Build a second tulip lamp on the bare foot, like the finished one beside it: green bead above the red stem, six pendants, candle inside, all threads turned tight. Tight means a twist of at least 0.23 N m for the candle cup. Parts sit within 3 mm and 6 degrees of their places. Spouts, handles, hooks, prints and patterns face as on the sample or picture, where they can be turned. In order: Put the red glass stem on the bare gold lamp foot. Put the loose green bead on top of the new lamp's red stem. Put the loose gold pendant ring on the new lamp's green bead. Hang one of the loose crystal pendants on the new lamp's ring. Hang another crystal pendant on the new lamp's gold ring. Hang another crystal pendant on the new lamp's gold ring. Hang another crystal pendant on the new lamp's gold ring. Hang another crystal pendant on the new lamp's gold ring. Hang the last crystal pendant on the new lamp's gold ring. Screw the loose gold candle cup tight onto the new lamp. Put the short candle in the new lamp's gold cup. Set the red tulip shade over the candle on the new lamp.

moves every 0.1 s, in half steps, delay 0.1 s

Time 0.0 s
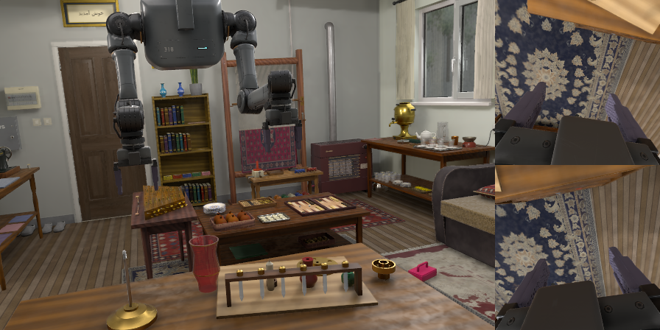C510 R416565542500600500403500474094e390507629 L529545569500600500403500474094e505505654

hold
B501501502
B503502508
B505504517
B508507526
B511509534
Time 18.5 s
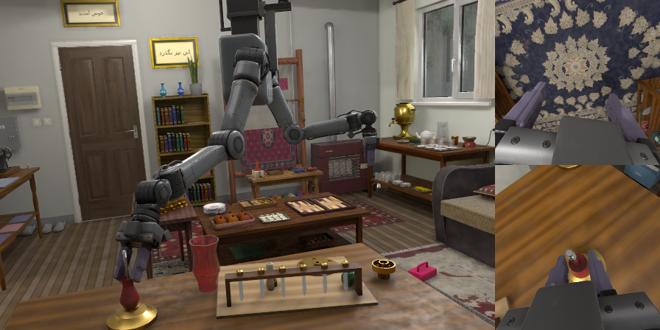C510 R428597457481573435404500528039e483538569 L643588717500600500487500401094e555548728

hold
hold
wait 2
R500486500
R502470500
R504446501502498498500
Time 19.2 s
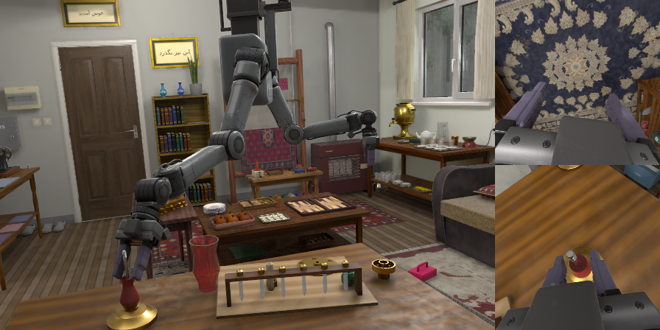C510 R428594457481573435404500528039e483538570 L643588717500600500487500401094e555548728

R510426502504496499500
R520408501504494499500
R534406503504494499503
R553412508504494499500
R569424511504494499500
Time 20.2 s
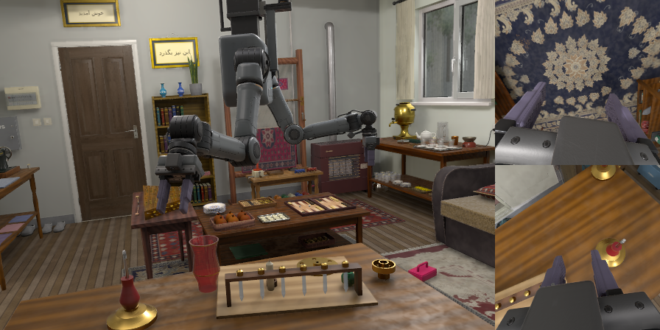C510 R459560462488578439402500519042e496544575 L643588717500600500487500401094e555548728

R607512515506494499503
R605520514504494499500
R603528516504494499504
R600532518504494499500
R601534516504494499500
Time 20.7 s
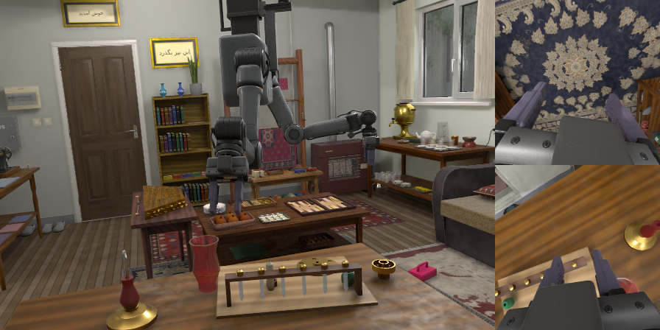C510 R488565467492581442401499514046e500549584 L643588717500600500487500401094e555548728

R601538516504494499500
R599540515504494499500
R597544515504494499500
R597546515504494499503
R595548515504494499500
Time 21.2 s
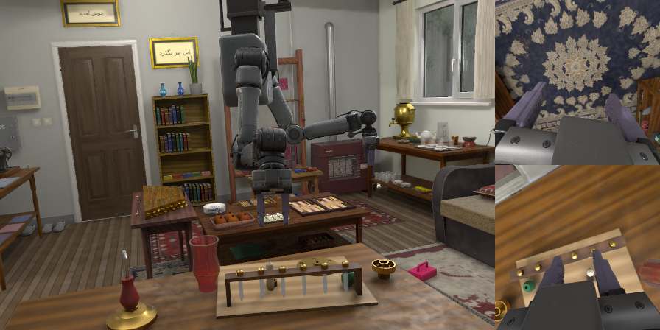C510 R516576472495583445400500508046e498550588 L643588717500600500487500401094e555548728

R593550515504494499500
R593554515506494499500
R591554514506494499500
R589556514504494499500
R587560516504494499500
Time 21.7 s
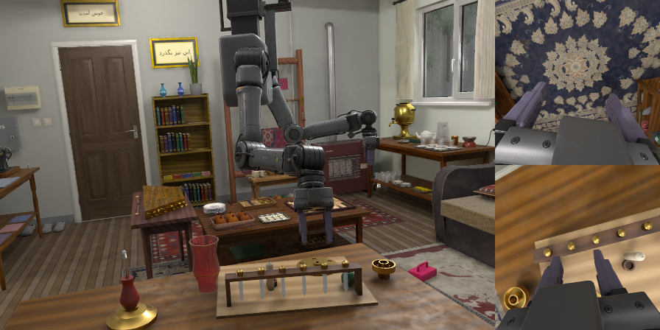C510 R541591476498586449400500503049e502550586 L643588717500600500487500401094e555548728

R577560514504494501500
R565556510504494501500
R540544506
R518530503500498498500
R504516501
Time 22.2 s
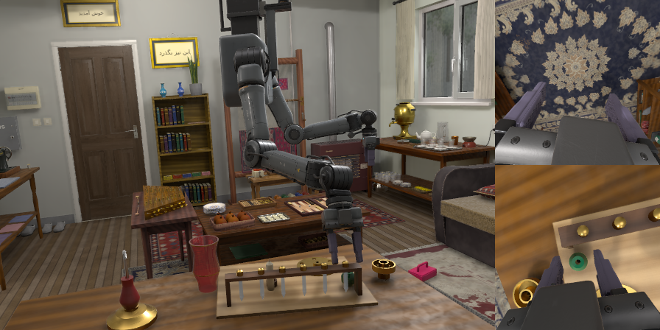C510 R558605479500587451400500499049e510549583 L643588717500600500487500401094e555548728

hold
hold
R500500500
R500502502
R500508502
R500518502
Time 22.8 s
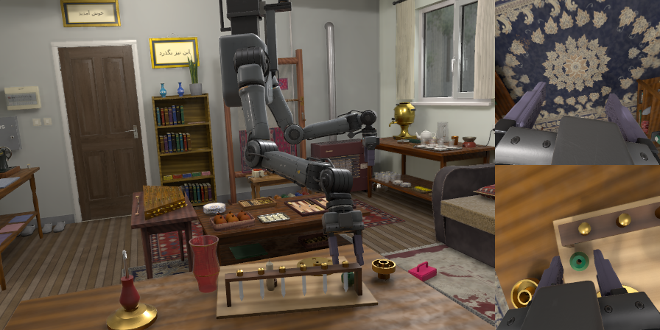C510 R558607480501587451400500499049e511549583 L643588717500600500487500401094e555548728

R500532500
R502540500
R502534500
R500522500
R498510500
